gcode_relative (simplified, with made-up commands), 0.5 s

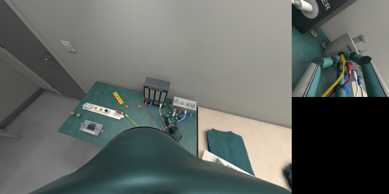R 465 -289 850, 88 -46 -8, -37 -78 51, 4, tips 0 -7 149, 16 9 151, -4 2 149. Base. Camera 99 -5 1651, 55 -4 -83, -7 -100 0

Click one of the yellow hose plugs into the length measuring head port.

G91 G1 X10.4 Y-4.4 Z-2.0 A-0.5 B-1.2 C0.4 S27.6
M100 (middle) 0.6 -0.5 -1.0
